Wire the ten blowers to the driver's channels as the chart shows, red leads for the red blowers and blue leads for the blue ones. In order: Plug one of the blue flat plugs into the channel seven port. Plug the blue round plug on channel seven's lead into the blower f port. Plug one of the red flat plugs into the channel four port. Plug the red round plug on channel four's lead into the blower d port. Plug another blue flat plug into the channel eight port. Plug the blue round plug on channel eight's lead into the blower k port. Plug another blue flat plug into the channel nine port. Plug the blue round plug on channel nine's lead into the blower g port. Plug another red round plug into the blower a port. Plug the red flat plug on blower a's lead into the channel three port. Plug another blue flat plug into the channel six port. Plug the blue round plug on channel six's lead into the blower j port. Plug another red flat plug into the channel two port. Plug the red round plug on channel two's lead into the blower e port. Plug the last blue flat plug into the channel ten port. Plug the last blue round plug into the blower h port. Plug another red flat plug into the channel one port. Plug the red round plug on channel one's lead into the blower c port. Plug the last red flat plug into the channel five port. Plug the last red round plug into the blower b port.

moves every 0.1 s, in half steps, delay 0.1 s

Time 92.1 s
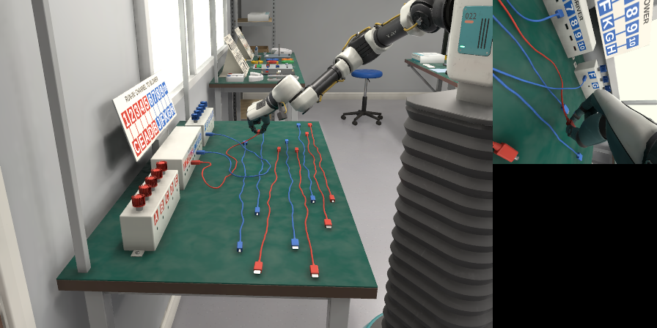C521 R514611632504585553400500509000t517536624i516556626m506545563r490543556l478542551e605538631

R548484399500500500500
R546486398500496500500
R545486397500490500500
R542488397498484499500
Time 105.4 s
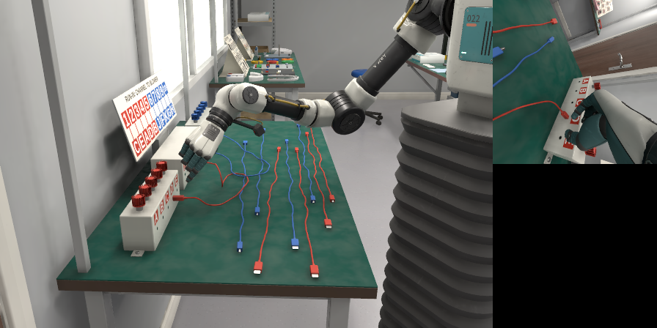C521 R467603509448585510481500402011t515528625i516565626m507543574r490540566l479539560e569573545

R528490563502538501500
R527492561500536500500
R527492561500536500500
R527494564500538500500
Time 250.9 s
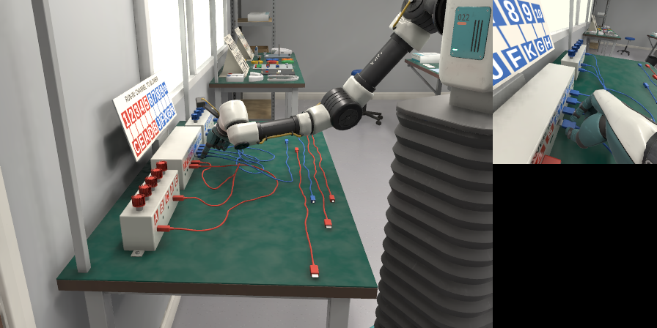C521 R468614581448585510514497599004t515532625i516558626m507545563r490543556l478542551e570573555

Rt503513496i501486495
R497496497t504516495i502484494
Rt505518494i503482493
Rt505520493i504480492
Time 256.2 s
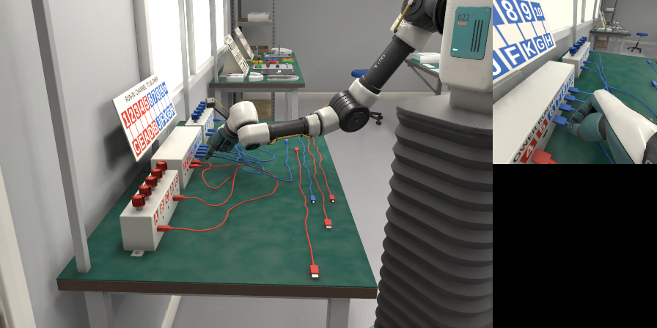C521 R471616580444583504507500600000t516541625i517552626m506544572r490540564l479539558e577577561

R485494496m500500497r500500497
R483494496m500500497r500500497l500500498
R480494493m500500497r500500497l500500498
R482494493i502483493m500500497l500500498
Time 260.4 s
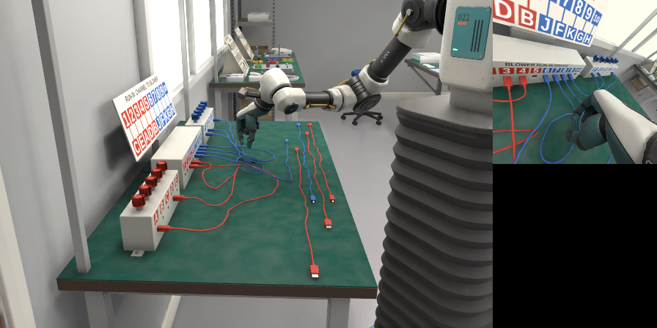C521 R502604577495600496439500579009t515530624i515564625m507544574r490540566l479539559e594570591

R539500491516470484500
R542502491516470484500
R540502489517470486500
R540502489519470487500
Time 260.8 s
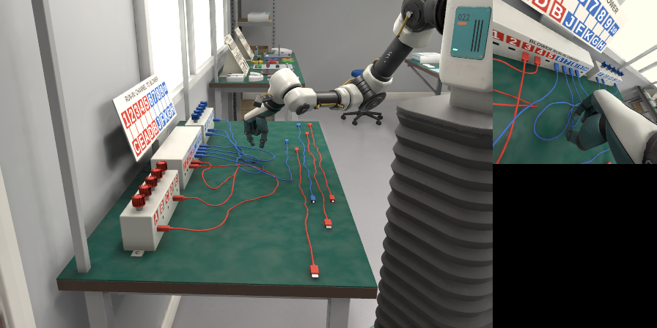C521 R511605576506599508422500563009t515530624i515564625m507544574r490540566l479539559e598569594

R540502489519470487500
R543502489520470488500
R543502489520470491500
R543502489520468491500
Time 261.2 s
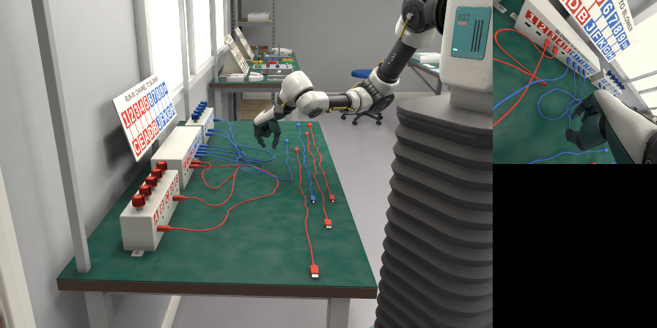C521 R520606574512596524410500544009t515530624i515564625m507544574r490540566l479539559e605572592

R542502491522468492500
R542502491521470494500
R540504489521472494500
R535502490518476497500
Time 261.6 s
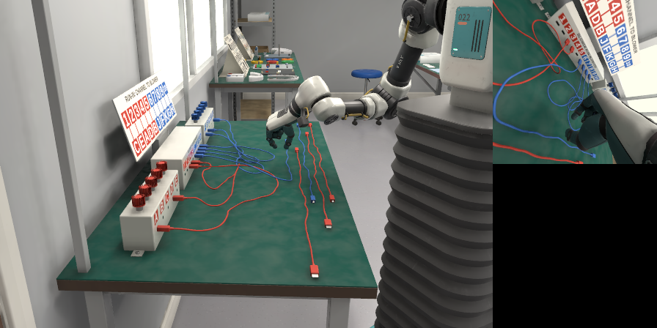C521 R529607573509591541403500522009t515530624i515564625m507544574r490540566l479539559e616576589

R528502492514480499500
R518500494511486499500
R508500496
hold
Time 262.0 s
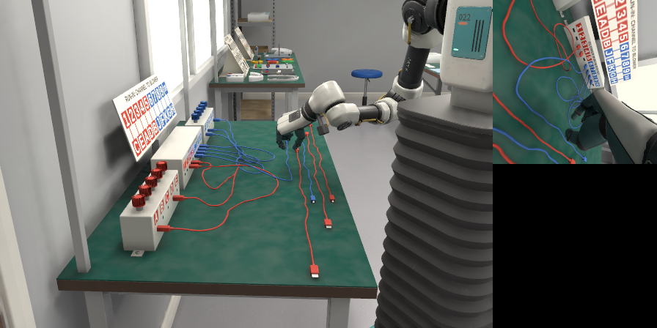C521 R535607573504585552400500507009t515530624i515564625m507544574r490540566l479539559e625578586

hold
hold
hold
R498498496
R497500495
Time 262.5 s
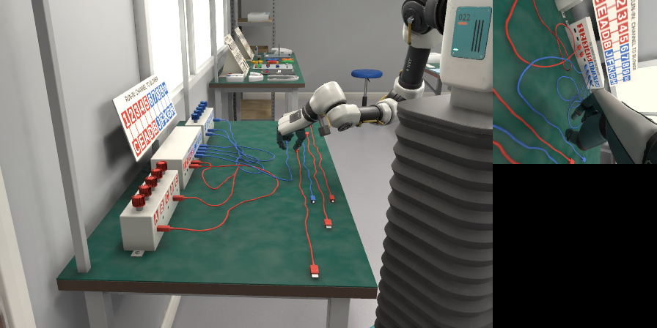C521 R535607573504585553400500507009t515530624i515564625m507544574r490540566l479539559e626578585

hold
hold
hold
B499499500
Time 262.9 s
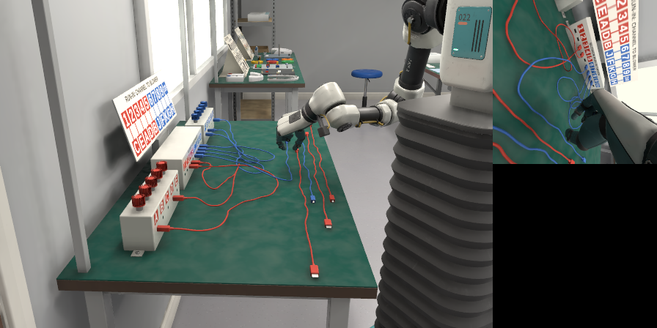C521 R535607572504585553400500507009t515530624i515564625m507544574r490540566l479539559e625579584

B497495500
R501498498 B495490500
B492485500
B488480500
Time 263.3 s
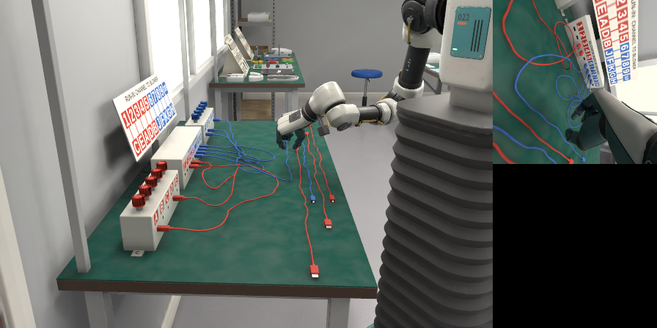C521 R535607575504585553400500507009t515530624i515564625m507544574r490540566l479539559e625578587

B486476500
B484472500
B482468500
B480466500
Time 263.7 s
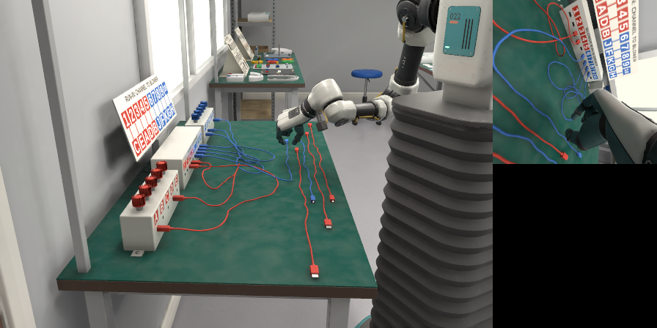C521 R536608588504585553400500507009t515530624i515564625m507544574r490540566l479539559e626578599

B479464500
B478462500
B478461500
B478462500
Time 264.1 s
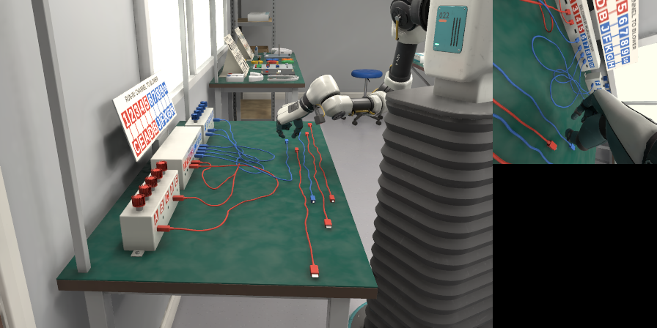C521 R537608606504585553400500507009t515530624i515564625m507544574r490540566l479539559e628578616

B479464500
B480465500
B481467500
B482470500
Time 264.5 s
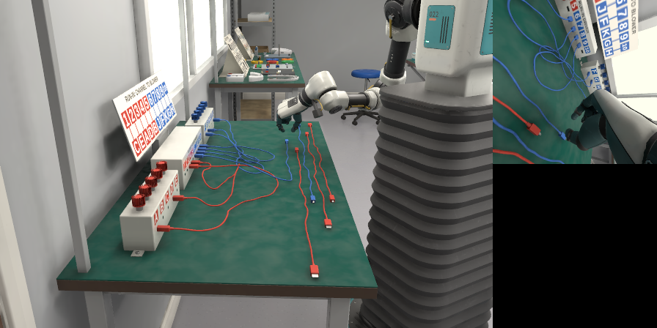C521 R539607624504585553400500507009t515530624i515564625m507544574r490540566l479539559e629579634

B485474500
B488478500
B490483500
B492488500
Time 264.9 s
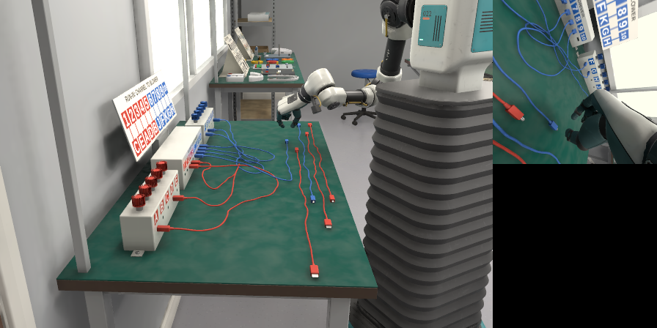C521 R540608637504585553400500507009t515530624i515564625m507544574r490540566l479539559e630579647

B496493500
hold
hold
R497514495
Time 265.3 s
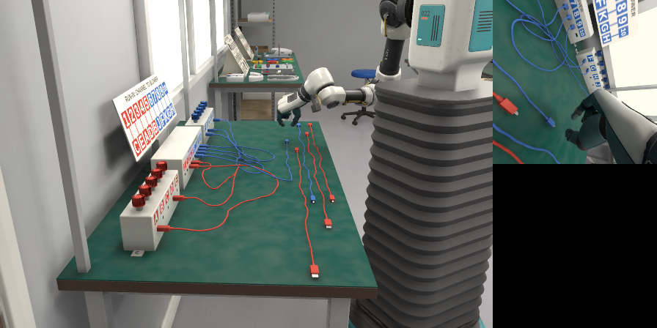C521 R540607640504585553400500507009t515530624i515564625m507544574r490540566l479539559e630579651

R497532495
R498546496500498500500
R498552496
R498548496
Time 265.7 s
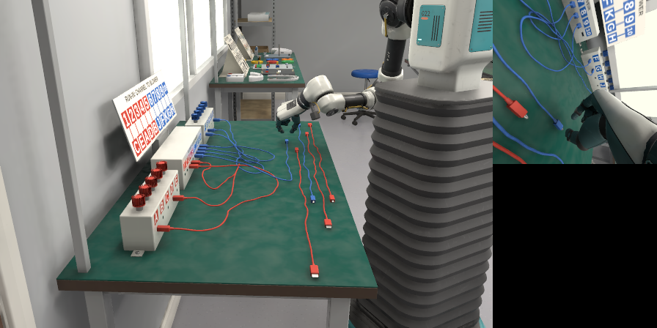C521 R539615639504585553400500506009t515530624i515564625m507544574r490540566l479539559e632580648

R498538496
R500526497
R500514497
R501506498
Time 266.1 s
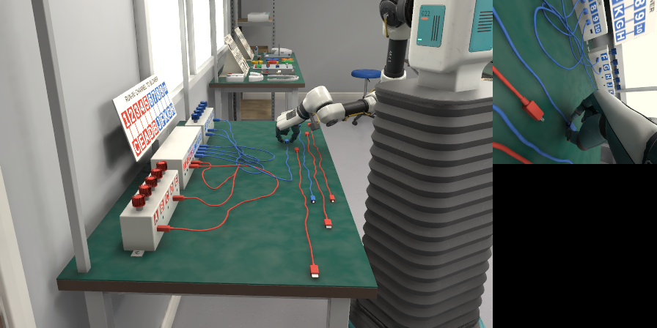C521 R539623639503585553400500506009t515530624i515564625m507544574r490540566l479539559e634582645

hold
hold
Rt500505500i500495500
hold
Rt501505500i501494500
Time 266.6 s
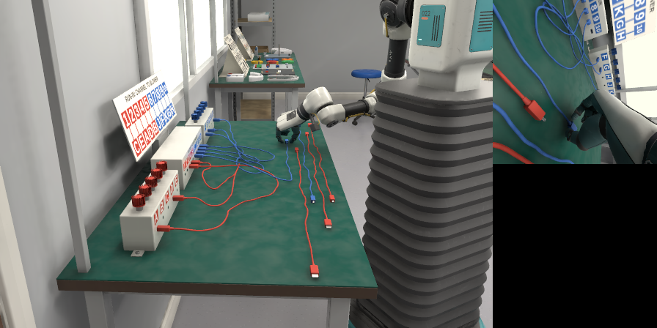C521 R539623639503585553400500506009t514530624i515564626m507544574r490540566l479539559e635582645

Rt500505500i501493500
Rt500505500i501492499
Rt500505500i501491499
R503502500t500502499i501492498
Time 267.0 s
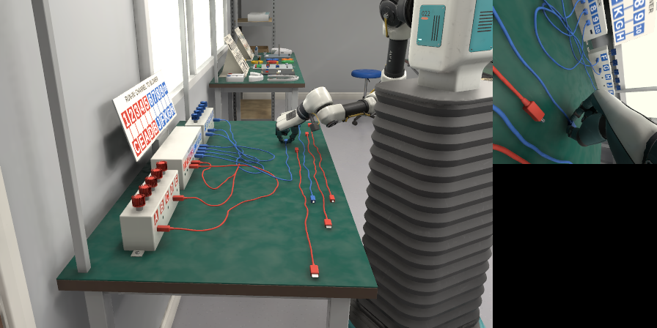C521 R539623639503585553400499506001t515536625i515561627m507544574r490540566l479539559e635582645

Rt501507497i502487496m500499498r500500499l500500499
Rt502513495i503482493m500500497r500500497l500500497
Rt502515494i503482493m500500497l501500497
Rt502515495m500500497r500500497
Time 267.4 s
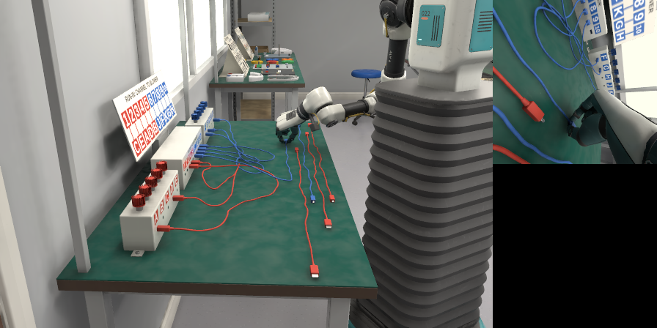C521 R539623639503585553400499506000t515537624i516559627m507544573r490540565l478539558e635582645

Rm500500497r500500497l501501498
Rm500500497l501500498
Rm500500497r500500497l500500498
Rm500500497r500500497l500500498
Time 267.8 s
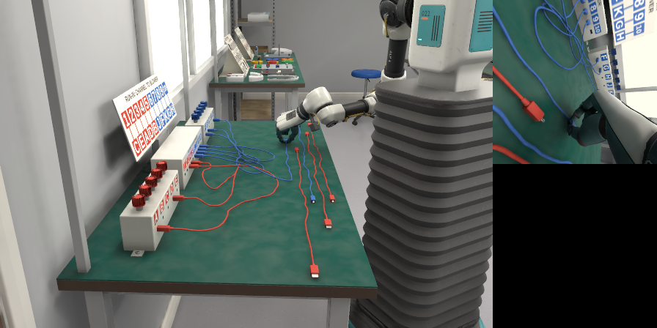C521 R539623639503585553400499506000t515537624i516559626m507544569r490540561l479540555e635582645

R503496500t502520492i504476490m500500497l500500498
R503488500t503521491i505474489m500500497r500501498l500501498
R500470497t503522491m500500497
R497450495500498500500t503519493i501478491r500501498l500501499
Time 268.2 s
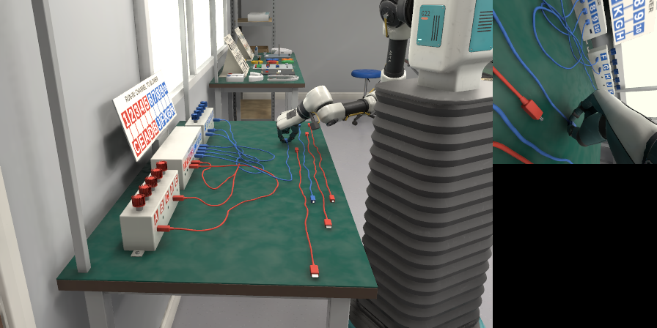C521 R539622639503585553400500506000t514537624i517558626m507544565r490540558l479540552e634581645

R488438493500490500500t503512496i502485495m500501498r499501499l500501499
R473434488501478498500t503510497i499488496l500501499
R462444484501468498500t506511497i495488495r500501499
R456460481500464500500i499488496r500502499
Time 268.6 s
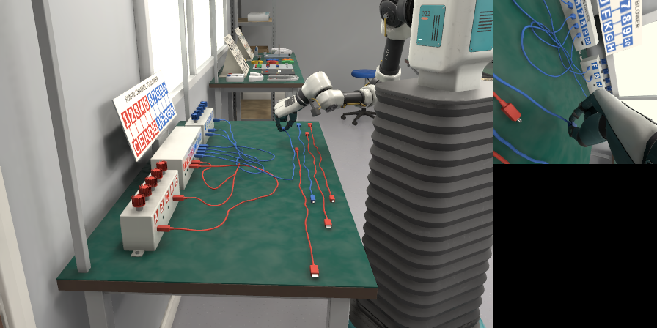C521 R535609638497585553400500495000t513536624i517558626m507545563r490541557l478542551e630579651

R454474480500462500500
R454482480500462500500
R454486480500462500500
R454490480498462499500t501514495i502485495
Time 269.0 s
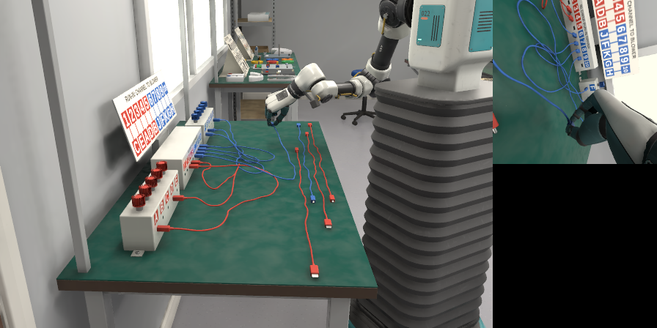C521 R525604634483585551405501468000t517536625i516558627m507545563r490543556l478542551e622573661

R453490482498460499500t501516494i503483494
R454492483499460502500t501518493i503481492
R454492483499462502500t502520492i504479491
R454492480500462500500t502522491i504477490
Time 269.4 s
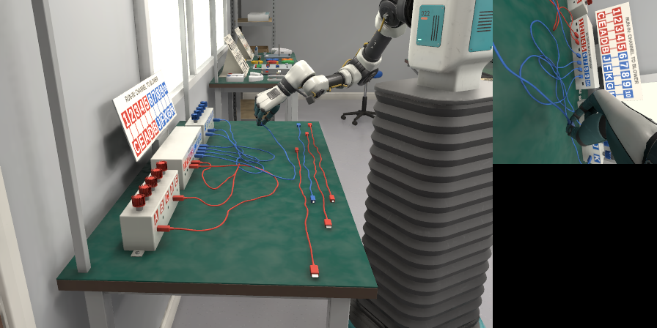C521 R514603630470585543419501442000t516536624i516558626m507545563r490543556l478542551e613563671

R453490482500462500500t502524490i504476490
R453490482497462500500
R452490483497460500500i501476489
R453492484500460500500
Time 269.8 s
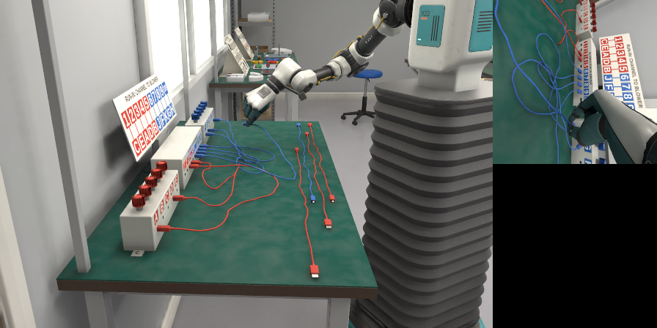C521 R504601627459585533438500421000t514538624i519558627m507545563r490543556l478542551e604556675

R453492484500462500500t507522491i502475489
R454492483500462500500
R454490483500462500500
R453490484500462500500i504476490
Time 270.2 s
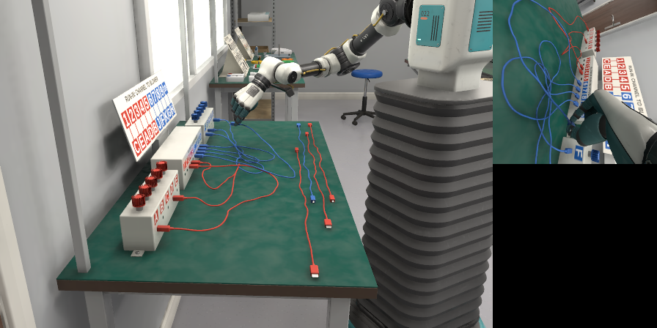C521 R493600623451585520463501407000t517537624i516557626m507545563r490543556l478542551e596554673

R453492484500462500500
R456492484500462500500t501524490
R463492485500468500500
R472492487500474500500
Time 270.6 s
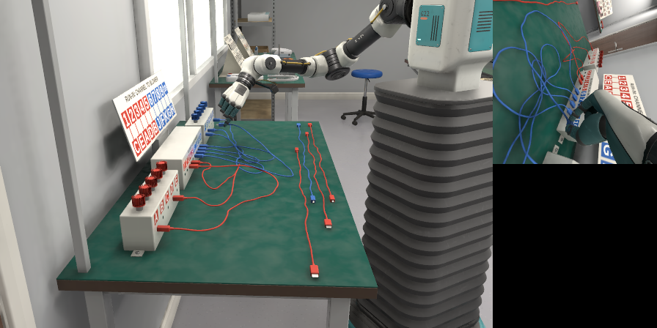C521 R483599620448585506489500401000t517537624i519558627m507545563r490543556l478542551e586557665

R482492490500482500500t502517494i500482493
Rt503511496i499487495
R501496498500498500500
Ri501488496
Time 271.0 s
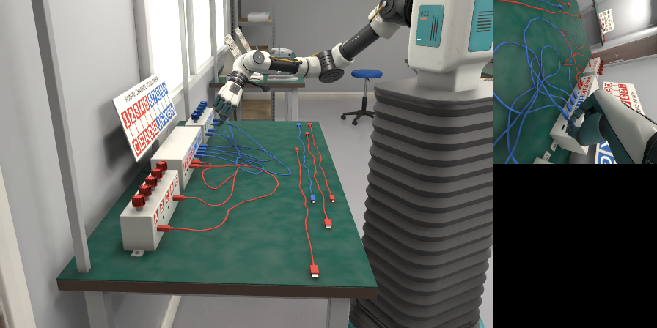C521 R479598618448585500500500400000t516536624i516558626m507545563r490543556l478542551e580558659

hold
hold
hold
R503496503
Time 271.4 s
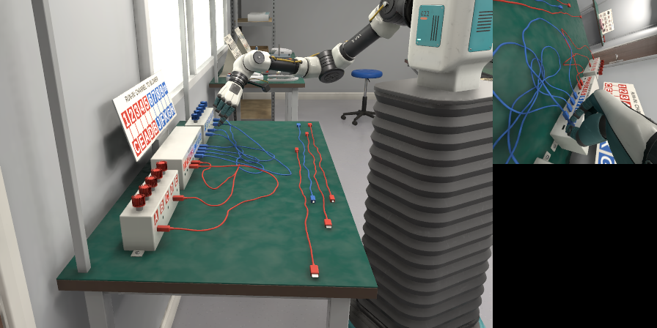C521 R480598618448585500500500400000t517536624i516558626m507545563r490543556l478542551e580558659

hold
hold
hold
Rt500512496 B499498500
B497495500
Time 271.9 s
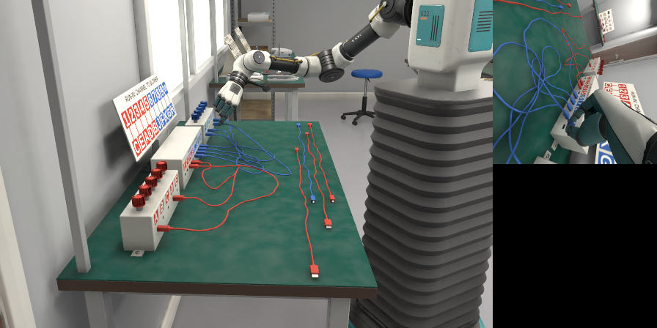C521 R480598619448585500500500400000t517536624i516558626m507545563r490543556l478542551e580558660

R503496500 B494490500
B491485500
B488480500
B485475500
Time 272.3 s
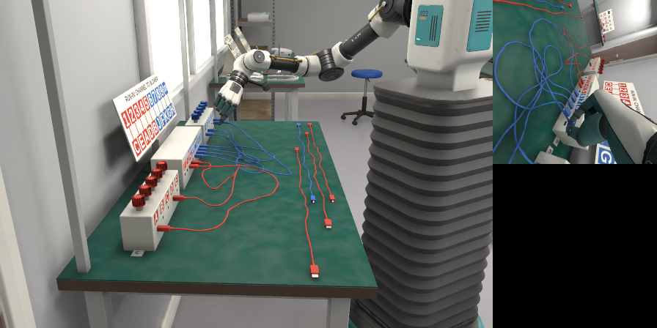C521 R480598623448585500500500400000t517536624i516558626m507545563r490543556l478542551e580558665

B483471500
B481467500
B479465500
B478464500
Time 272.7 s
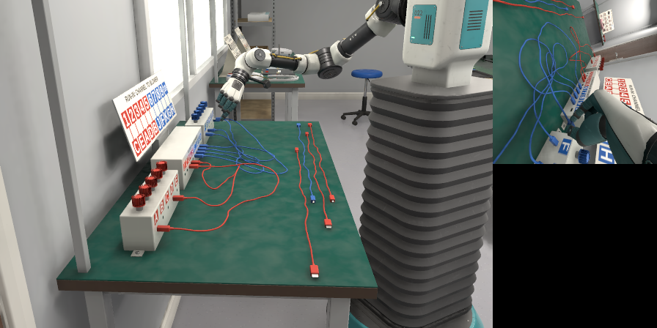C521 R481598637448585500500500400000t517536624i516558626m507545563r490543556l478542551e582558678

B478464500
B478464500
B479465500
B480466500
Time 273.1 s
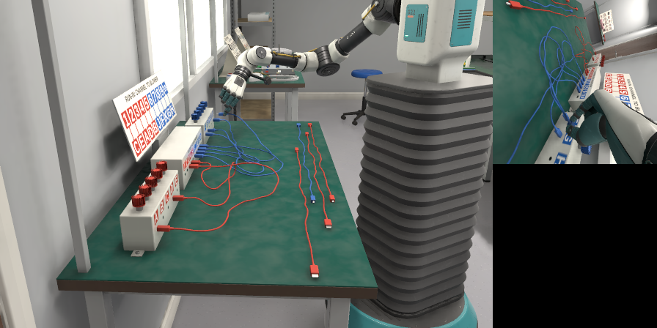C521 R483598655448585500500500400000t517536624i516558626m507545563r490543556l478542551e583558697

Rt499511497 B482469499
B484473499
B487477500
B489481500
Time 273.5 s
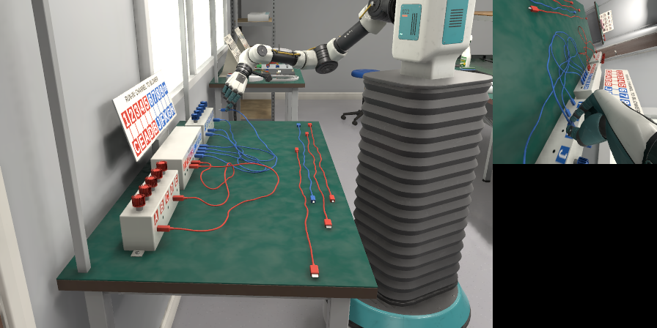C521 R484598671448585500500500400000t516536624i516558626m507545563r490543556l478542551e585558712

B492487500
B495492500
hold
Rt501512496
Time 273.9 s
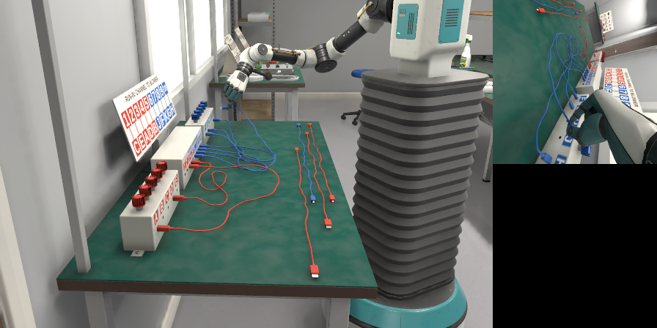C521 R485598678448585500500500400000t515536625i516558626m507545563r490543556l478542551e585558719

hold
hold
hold
hold
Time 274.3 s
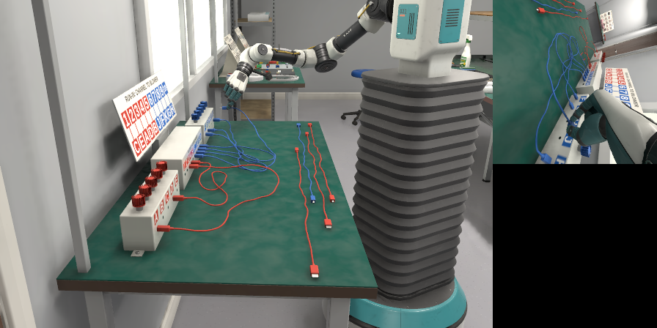C521 R485598678448585500500500400000t515536624i516558626m507545563r490543556l478542551e585558719

hold
hold
hold
R501512498
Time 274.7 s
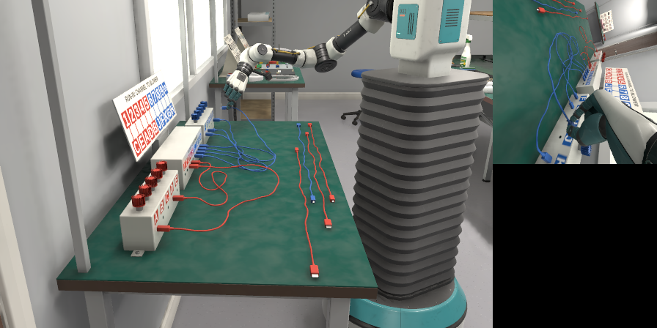C521 R485598678448585500500500400000t515536624i516558626m507545563r490543556l478542551e585558720

R500528500
R493542499
R484548500500500503500
R479546500
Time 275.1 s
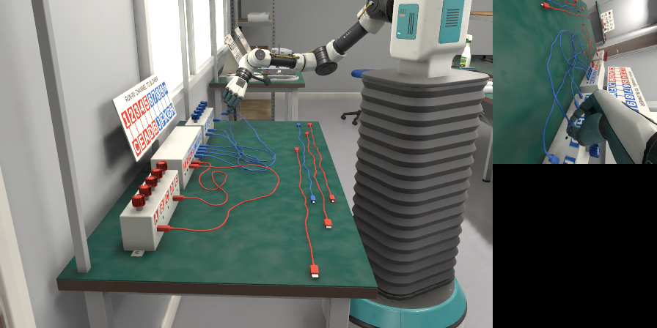C521 R484605678448585500500500400000t515536624i516558626m507545563r490543556l478542551e585560716

R479538500
R484526500t502513495i502486495
R490516499t502512496i502488496
hold
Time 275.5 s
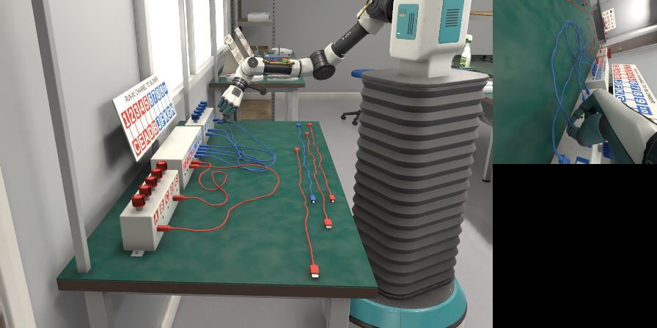C521 R479613679447585500500500400000t515536624i516558626m507545563r490543556l478542551e582564709

R501498498
hold
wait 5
R500496500500496500500
R499496502499494502500
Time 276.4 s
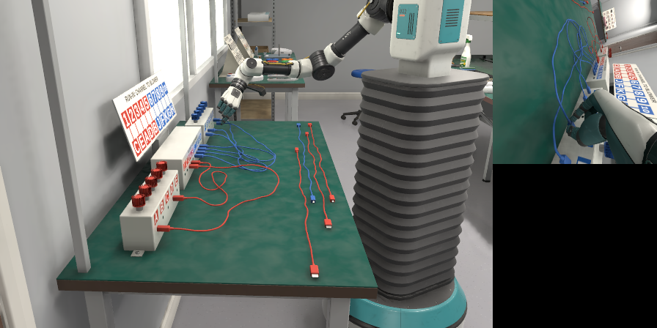C521 R479614679447585500500500400000t516536624i516558626m507545563r490543556l478542551e581564707

R497494500499494502500
R494496501
R493496499
R491496498
